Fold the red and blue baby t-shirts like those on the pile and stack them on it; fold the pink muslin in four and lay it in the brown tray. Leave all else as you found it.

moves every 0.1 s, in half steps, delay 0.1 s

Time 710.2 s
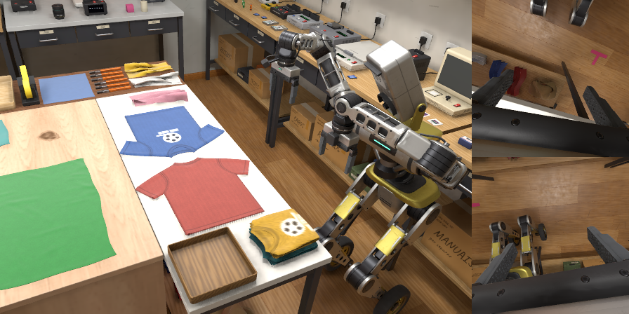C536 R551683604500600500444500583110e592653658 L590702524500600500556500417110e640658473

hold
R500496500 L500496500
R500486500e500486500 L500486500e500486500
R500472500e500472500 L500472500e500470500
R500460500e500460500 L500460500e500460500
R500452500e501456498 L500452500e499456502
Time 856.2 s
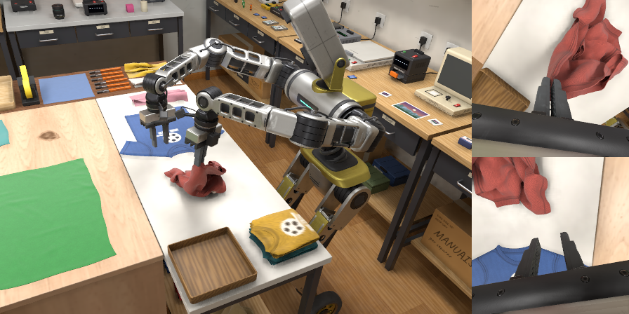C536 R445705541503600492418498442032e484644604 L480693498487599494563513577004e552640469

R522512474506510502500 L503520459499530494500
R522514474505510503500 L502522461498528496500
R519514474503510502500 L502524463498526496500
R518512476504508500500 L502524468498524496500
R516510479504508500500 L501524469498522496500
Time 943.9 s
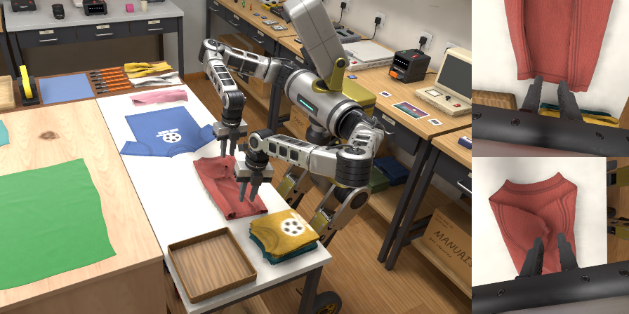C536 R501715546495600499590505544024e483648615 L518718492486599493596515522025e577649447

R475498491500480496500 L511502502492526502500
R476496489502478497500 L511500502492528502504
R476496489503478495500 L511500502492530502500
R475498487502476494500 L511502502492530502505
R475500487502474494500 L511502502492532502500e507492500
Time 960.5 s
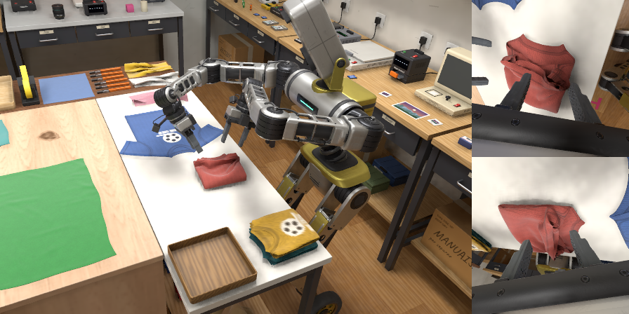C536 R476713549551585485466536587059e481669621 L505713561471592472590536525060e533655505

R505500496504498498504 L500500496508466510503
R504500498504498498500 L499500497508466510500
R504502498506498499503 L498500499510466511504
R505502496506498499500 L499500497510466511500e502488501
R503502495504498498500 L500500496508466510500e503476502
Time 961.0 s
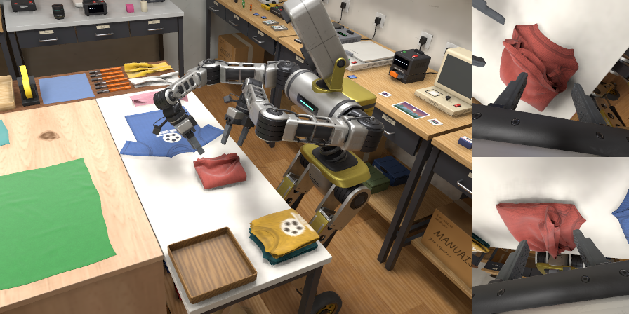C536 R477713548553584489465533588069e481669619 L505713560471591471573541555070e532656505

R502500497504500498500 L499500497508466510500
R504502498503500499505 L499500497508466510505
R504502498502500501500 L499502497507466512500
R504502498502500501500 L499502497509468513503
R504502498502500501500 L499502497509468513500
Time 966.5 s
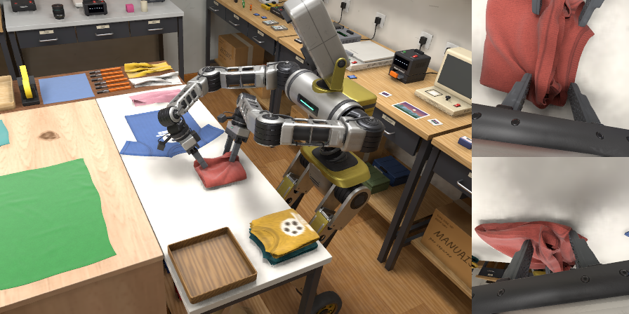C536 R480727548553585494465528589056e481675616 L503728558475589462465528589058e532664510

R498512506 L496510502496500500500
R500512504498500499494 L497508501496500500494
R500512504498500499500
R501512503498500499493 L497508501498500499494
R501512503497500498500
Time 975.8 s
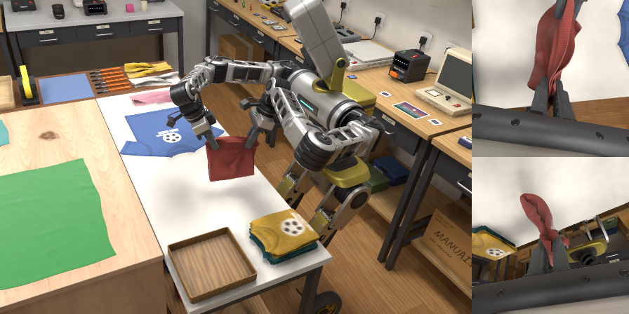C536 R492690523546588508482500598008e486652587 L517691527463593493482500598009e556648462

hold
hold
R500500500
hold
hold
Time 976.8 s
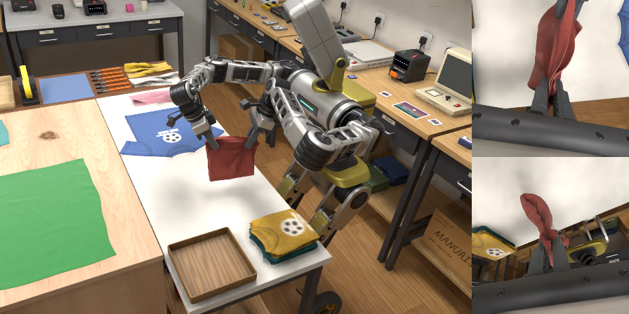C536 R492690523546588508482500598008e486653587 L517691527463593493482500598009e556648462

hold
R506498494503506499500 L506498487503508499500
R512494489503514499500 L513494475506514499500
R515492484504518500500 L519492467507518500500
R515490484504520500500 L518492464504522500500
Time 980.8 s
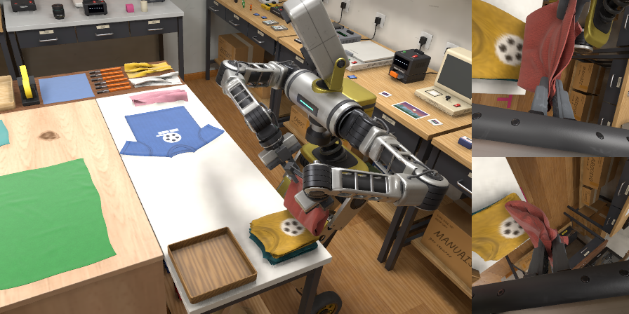C536 R555689483560577478578450539008e501647565 L566690460525580555578450538009e622658441

hold
hold
hold
hold
hold
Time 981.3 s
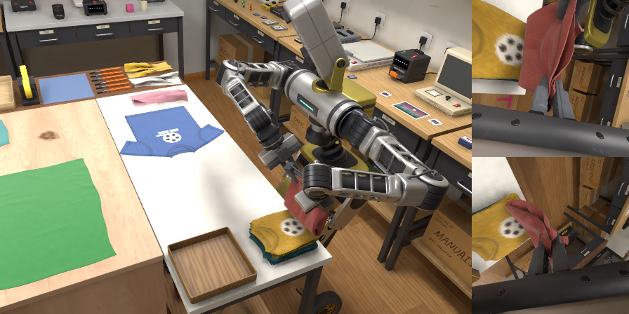C536 R555689483560577478578450539008e501647565 L566690460525580555578450538009e622658441

R513504506 L513504506
R524508511 L524508511
R529510514 L529508514
R526512515 L527508513
R521512511 L521510511
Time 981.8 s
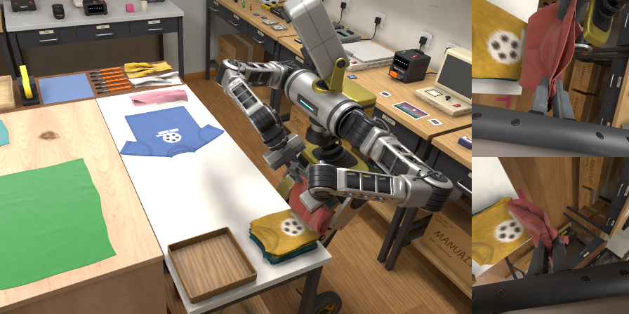C536 R559690485560577478578450539008e501646565 L570691462525580554578450538009e627660442

R515510507 L515510507
R503508502 L503508502498500499500
R492508497 L493506496
R478506490 L479504489500500500500
R466504483 L466504483
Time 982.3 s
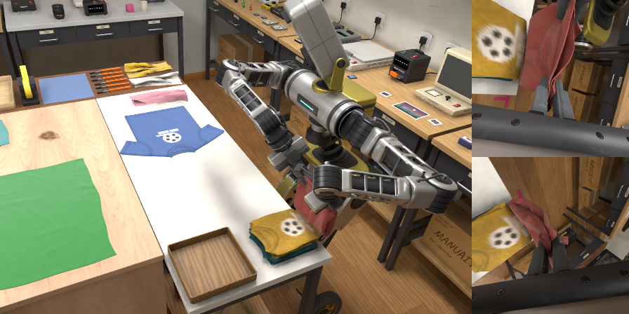C536 R561693486560577478578450539008e501647565 L572694463525580554578450539009e628661443

R464504482 L464506482
R468508484 L469508485
R474510485 L473508487
R475510487 L475510487
R477512488 L479510489
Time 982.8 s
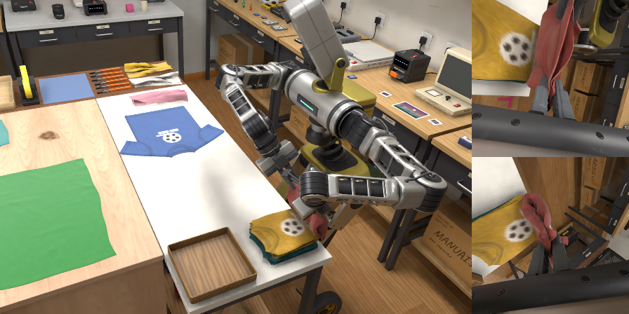C536 R552695482561576478577450539008e501651563 L563695459525580554577450539009e620659441

R478512490 L480510490
R481512493 L484510492
R485510493 L487508494
R492506495 L493504496
hold
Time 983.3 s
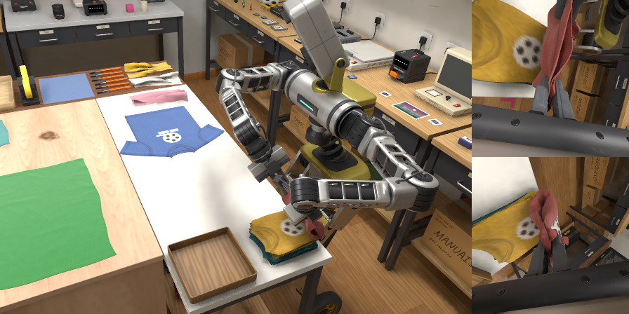C536 R547698479561576478577450539008e501654562 L559698457525580554577450539009e616659440

L500500500
hold
L498500499
R492504497 L492506497
R484510492 L485512493
R479518489 L480516490e479492499
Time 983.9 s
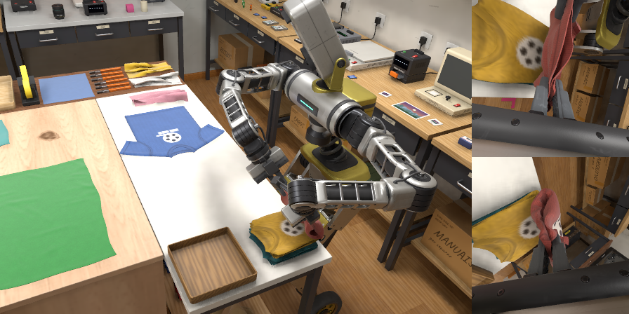C536 R546699479560577478578450539008e501654562 L558699456525580554578450539009e615659440

R476522489 L479520489
R476524489 L478522490
R477526488 L478526490
R479530489 L479530489
R480530490 L480532490
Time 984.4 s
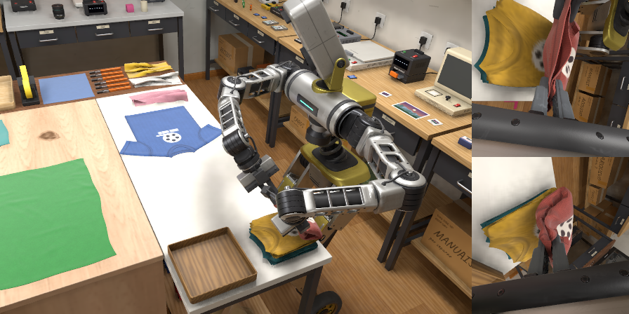C536 R539706475560577478577450539008e503660559 L551706453525580554577450539009e608658440

R484530492 L484532492
R487530494 L488530492
R491528496 L492526495
R493524496 L492522497
R497514498 L497512498
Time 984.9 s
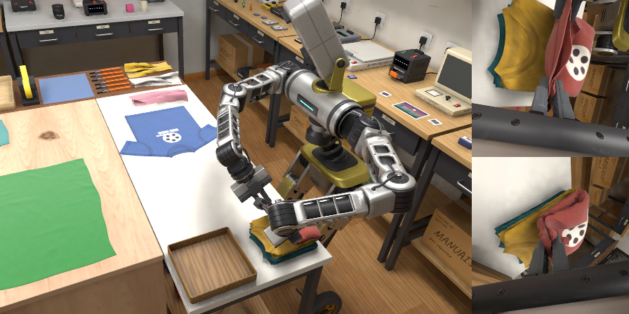C536 R536713474561576478577450539008e504664558 L548713452525580554577450539009e604660440

L498504499
hold
hold
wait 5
R498502499497500501500 L500502500500500500508
R498504499496500502507 L498504499499500502510
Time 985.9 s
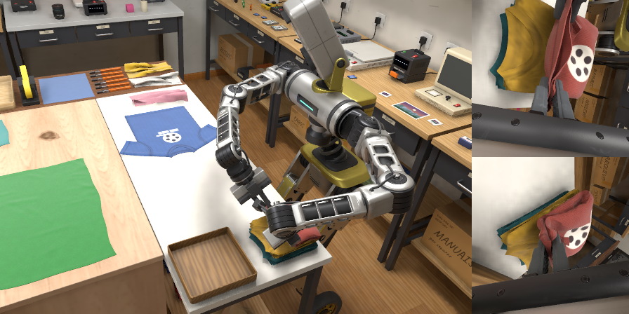C536 R536714474560577477578450539008e504665558 L548714451525580554578450539010e603660440

R497504498 L497504498499500502504
R497504498501502503507 L497504498499500502503
R497504498500500504500 L497502498499500502500
R497502498498500503500 L495502497500500504500
R495500497496500507500 L493502496497500508500
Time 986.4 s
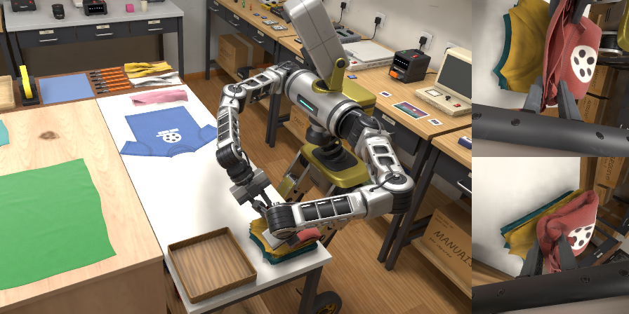C536 R535715473558578476579453540022e504665558 L547715451523581553578452539022e603661439

R492500497495500511500 L493502496494500513500
R492500497493500515500 L493500496493500515500
R491502496493500515504 L491500496493500515504
R489502495493500515500 L489500495491500513500
R490500494492500512500 L489500495492500512500
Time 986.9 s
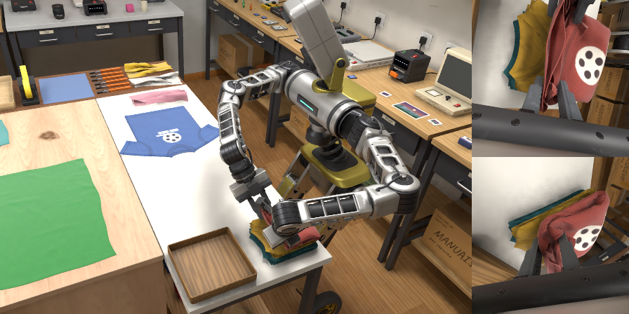C536 R532715472548583471584466542026e503661559 L544715450512587548584465542026e607661439

R490500494492500512500 L490500494494500513500
R489500495495500511500 L490500494495500511500
R489500495495502511500 L490500494495500511500
R490500494495500511500 L489500495494500510500
R488500492495500511500 L487500494494500510500
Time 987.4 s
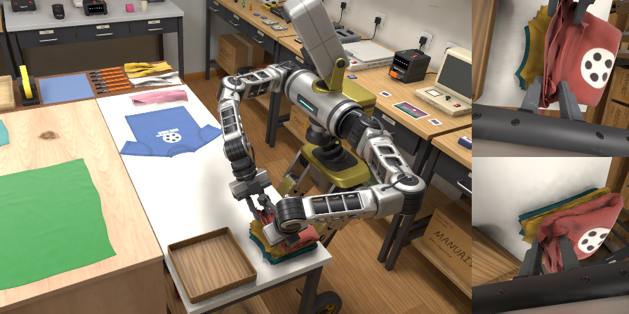C536 R529715470539586466587477543026e503659560 L541715448503590543587476543026e610661440

R487500494496500509500 L487500494495500511500
R487500494495500508500 L485500493495500511500
R487500494494500510500 L488500492496500509500
R491500496 L493500496497500505500
hold
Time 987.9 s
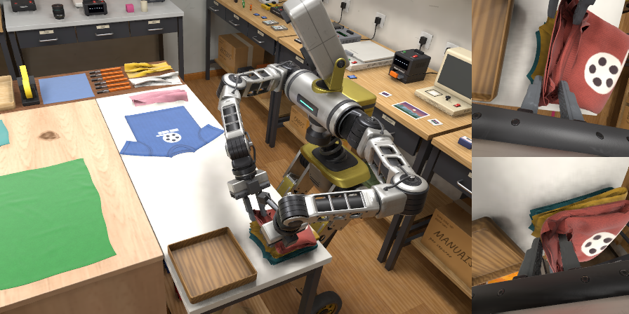C536 R526715469532587463589486544026e503657560 L538715447495592540589485544026e611661440

hold
hold
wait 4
R498488503e501482503 L500488496
R496474509e496476507 L503474492
R494464513 L505462492
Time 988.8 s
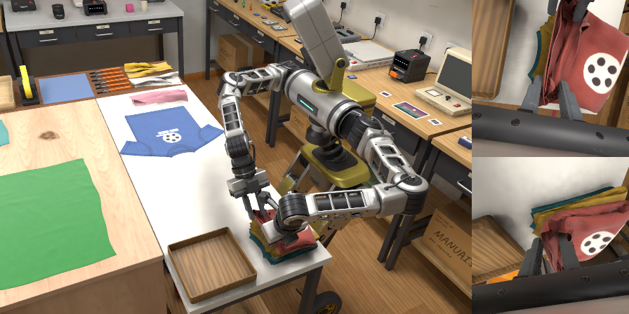C536 R526713469532587463589486544026e503655561 L538713446495592539589485544026e611661440

R494460513502500501500 L506458490499500502500
R497456512500500504500 L506456490500500504500
R501456513498500506500 L510458492497500508500
R504464512497500508500 L512464496495500508500
R505472510496500507500 L513472499496500507500
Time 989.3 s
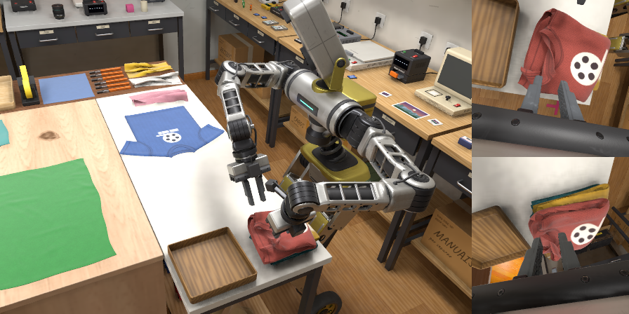C536 R526701473528588462589491544026e501646565 L541701444491592537589491544026e616659440

R503484507497500505500 L508484498
L503494499499500502500
hold
hold
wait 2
R486498515503492502500 L504500505497502501500
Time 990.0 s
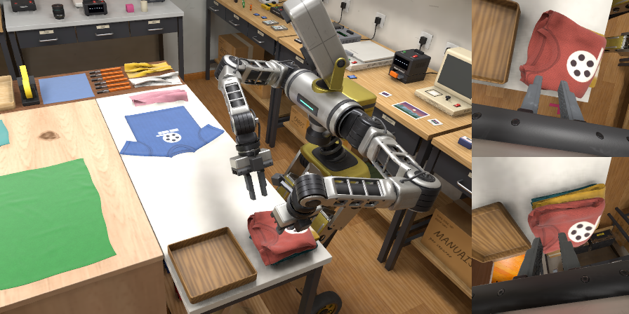C536 R526699474526588461590493544026e501644567 L542699444489593536589493545026e617659440

R469496530506484506500 L510500511494502501503
R455496540507480507500 L513500513493502503500
R451496542509478508500 L514500511492504502504
R446496546511478509500 L516500512489504502500
R443498551510476511500 L515502517489504502500
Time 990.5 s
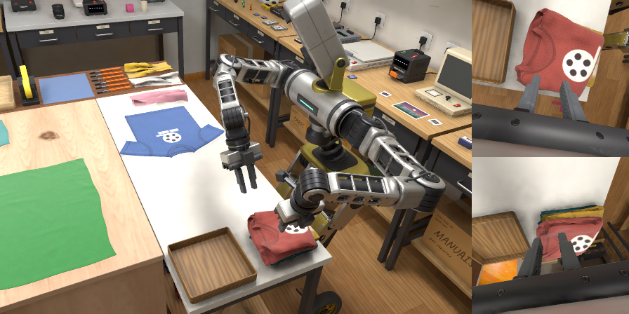C536 R516698483526592470582495558026e496644572 L545699446488594531590497543032e622660441

R438498555511472512500 L517502518491504503500
R433498557511470512500 L515502517489504502504
R429500559511470512500 L515502517489504502500
R427500562510472514503 L515502517489504502500
R421502563507472514500e485492538 L517502518490502501500
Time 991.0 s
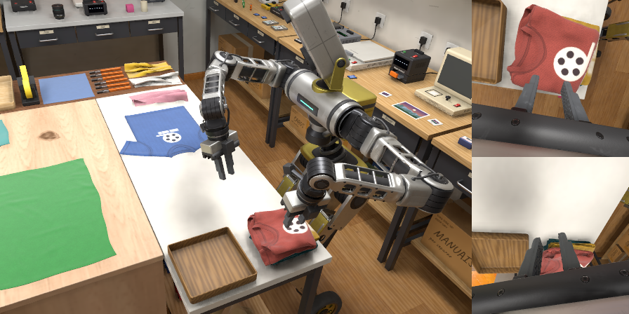C536 R498698499522597486564497577027e492644579 L549700451486597521592504539036e628661443

R420502565503472514500e483490541 L516502520491502499503
R417504566503474514500 L515504521491502499500
R416506565502474516500 L514504523491502499500
R414506564502472516500 L514504523491502499500
R413508565502472516500 L513506520491502499500
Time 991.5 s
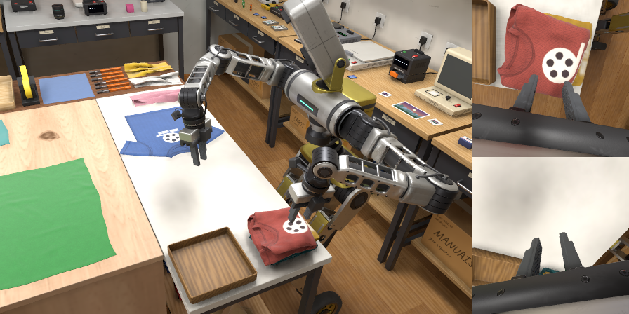C536 R478699515512599493545501589029e488643589 L553701456487598513593507537039e631662444

R416510565502474516500 L513506520493502500500
R417512566503474514500 L511506519493502500503
R418512564503472514500 L511508516491502499500
R421512563503474514500 L511508516491502499500
R426514564503476514500 L509508515491502499500
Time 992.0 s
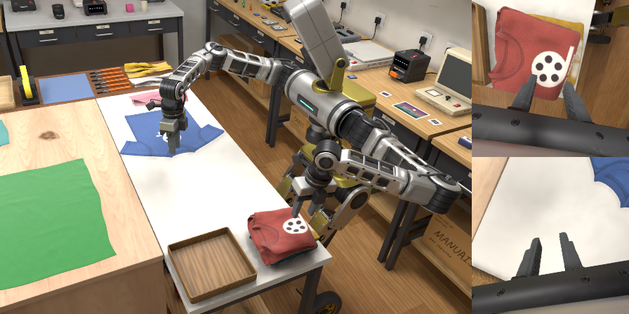C536 R455701532500600496520504598029e484646601 L556702461487599505593510535042e633663444

R431516563501480513500e494504539 L509508513493502500500
R435520560499482509500 L507510512496500500500
R439522558498484506503 L506512509496500500500
R443526556500486504500 L505514508494502498500
R447528554500488504500 L505514508496502500500
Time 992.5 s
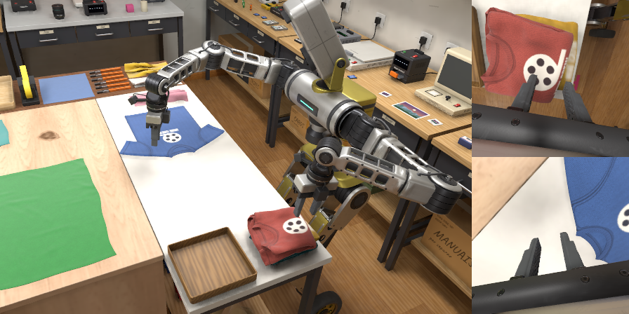C536 R435707551491600496500504600032e482650612 L559705465487599498594512533042e633664444

R451528550500490504500 L505514508496502500500
R456528546500490504500 L504512505496500500500
R461526539500490504500 L502512504497500501500
R469522533501492503500 L501510503497500501500
R483512520 L502506501
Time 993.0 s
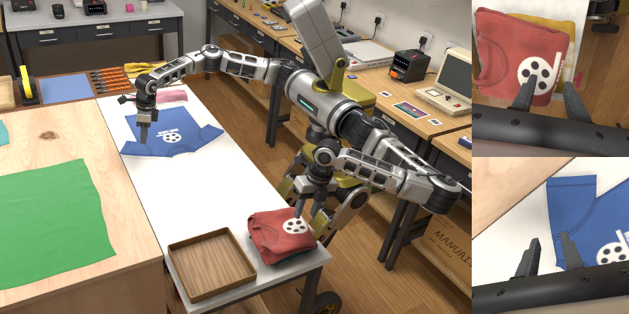C536 R423715563489599494489505599032e481655617 L560709466487599495594514532042e634664445

R493504507499498502500 L502502501
hold
hold
L500516500
L499534502
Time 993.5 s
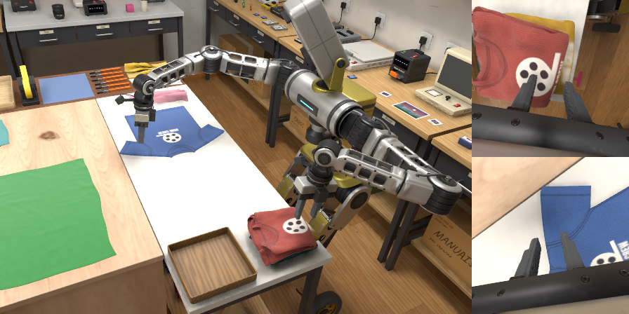C536 R422716565488599494488505599032e481656618 L560710466488599494594514531042e634664445

L501540503
L499536502497500501500
L500522500
hold
hold
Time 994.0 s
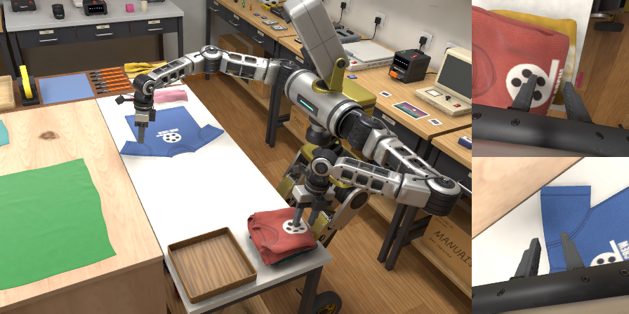C536 R422716565488599494488505599032e481656618 L560718467488599493594514531042e634665445

hold
L497500501500500500496
L496500500502500501491
L496500500
L497500498501502498495
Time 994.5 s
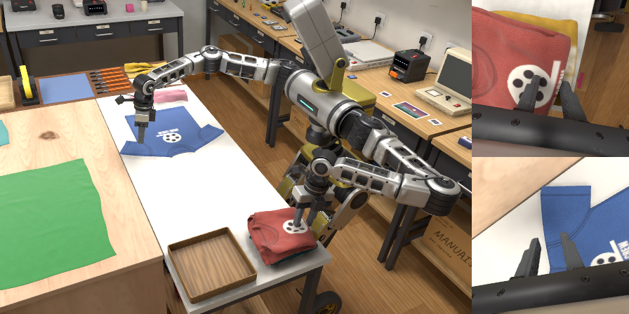C536 R422715565488599494488505599032e481656618 L559718467487599494594514531033e634665445

L496500500
L496502500500500500495
L497502498
L497500498500500500496
L496500500
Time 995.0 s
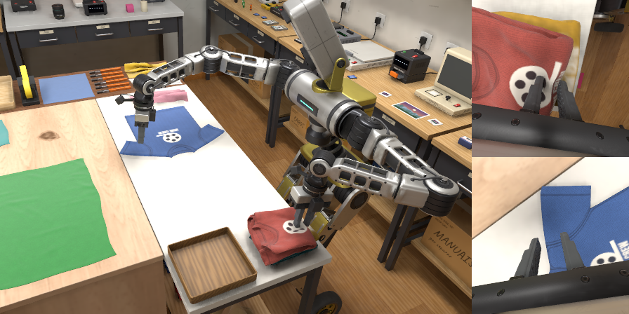C536 R422715565488599494488505599032e481656618 L558718466488599494594514531019e632665444

L496500500500500500494
L497502498
L497502498
hold
hold
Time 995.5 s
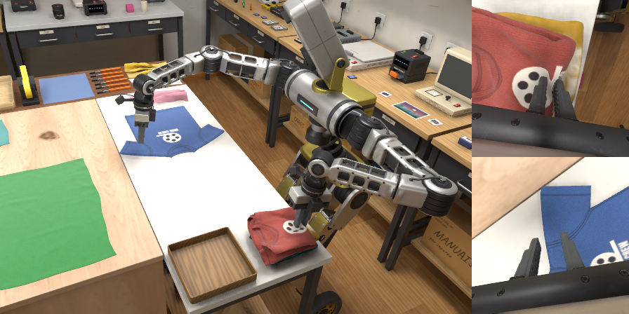C536 R422716565488599494488505599032e481656618 L557718466488599494594514531013e631665444

L500500500500500500494
L500500500500500500494
L500500500500500500495
hold
hold
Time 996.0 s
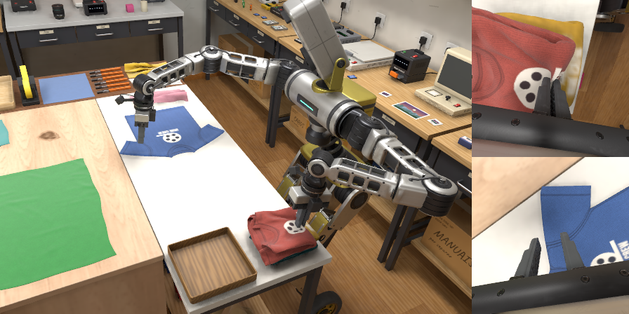C536 R422715565488599494488505599032e481656618 L557718466488599494594513531003e631665444

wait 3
L502496504500496500500
L505490508501492498500
L506488513504490498500
L508492517504488498500
L510498518503486495500
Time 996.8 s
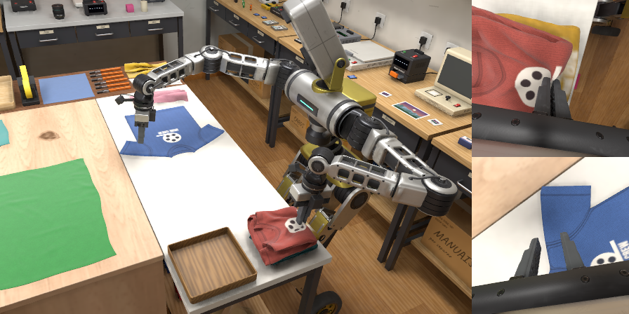C536 R422716565488599494488505599032e481656618 L558716469489599495592512538003e631664444

L510502518504486493500
L508504517504486493500
L506506516504488493500
L505504510
hold
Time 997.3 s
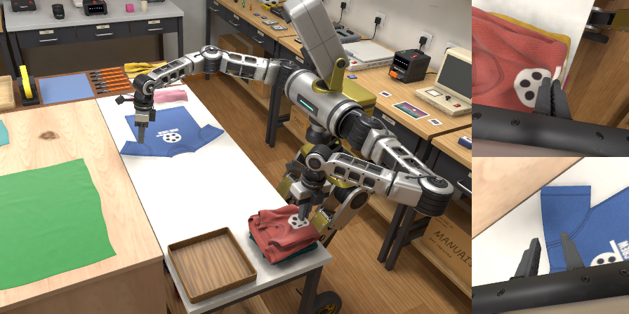C536 R422716565488599494488505599032e481656618 L560717473495600497588505547003e628664443

hold
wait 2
L507500504502498497500
L514500511504498493500
L516500512505500492500
L512498510505500492500
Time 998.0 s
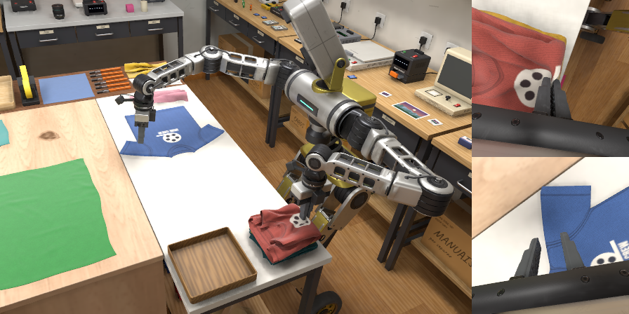C536 R422715565488599494488505599032e481656618 L562717474498600499588502548003e628664443

L502496504502500497500
L492494497499500502500
L485494490496500507500
L480494490495500511500
L480498490494500513500
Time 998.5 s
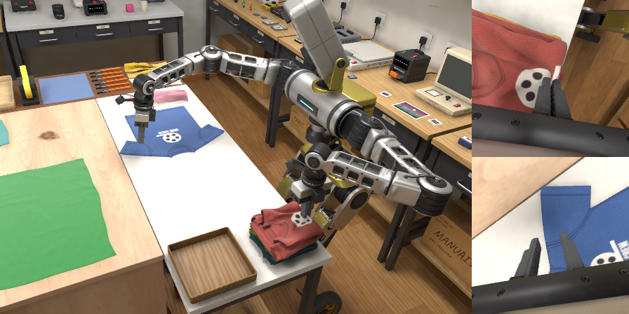C536 R422716565488599494488505599032e481656618 L562716474499600500588501548003e627663442

L482502491494500513500
L485504493495500511500
L489504495495500508500
L493504496497500505500
hold
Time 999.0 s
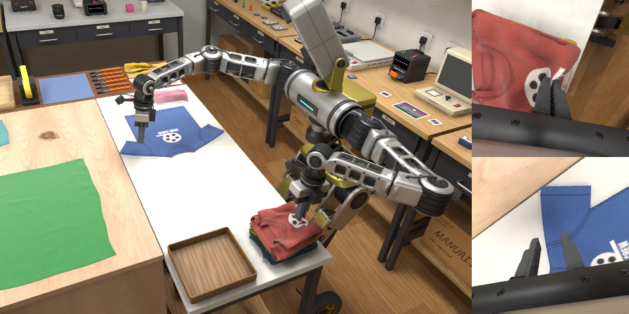C536 R422715565488599494488505599032e481656618 L557716472488599494587513547003e628664443

hold
hold
L503500502500498500510
L507500504501498498511
L508500505
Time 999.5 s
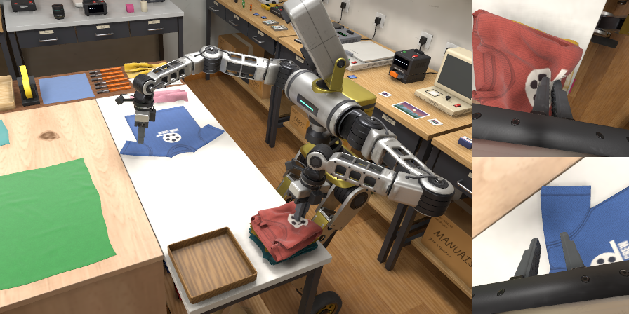C536 R422716565488599494488505599032e481656618 L557717472488599494587513548013e629664443

L508500503499500497508
L506498502499500497500
L503496502502500497504
L502492501502502497500
L500484500500506496504
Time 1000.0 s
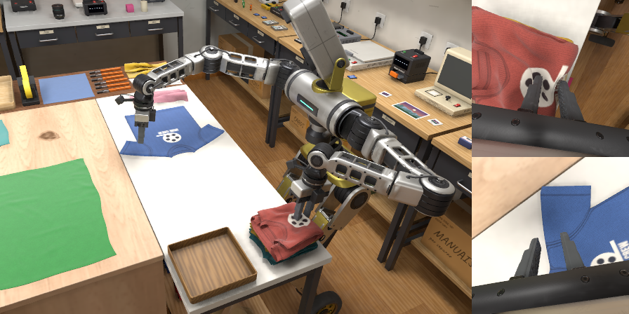C536 R422715565488599494488505599032e481656618 L559716473490599495587511548026e629664443

L500474500499506497500
L500470500501506498504
L500472500502506497500
L500476500500508496506
L496484500499518497500
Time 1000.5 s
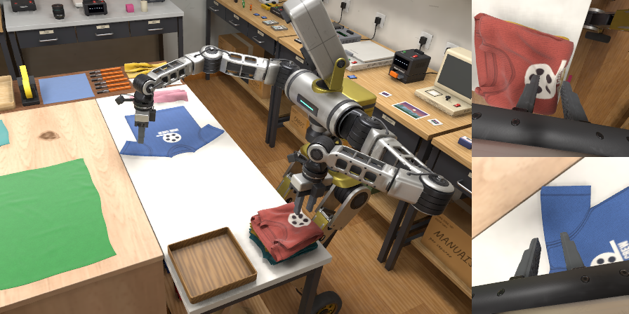C536 R422715565488599494488505599032e481656618 L559710473493600496590508544034e627663442

L492492495499528497506
L487496491499532497500
L483496489499534497505
L478496486499534497500
L475496484498534499506e483488496
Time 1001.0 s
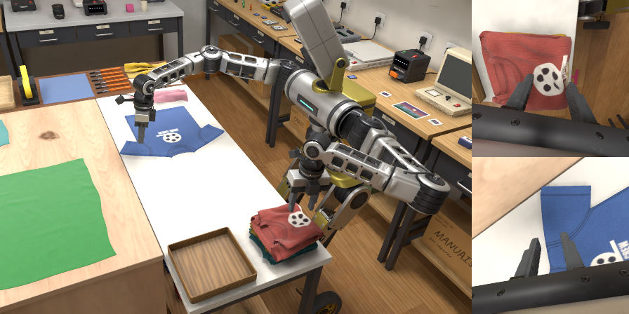C536 R422715565488599494488505599032e481656618 L556707471495600497598506520051e624661442

L473496483498532499500
L474496481498532499506
L476498482499534497500
L476498485499534497505
L480500487499534497500
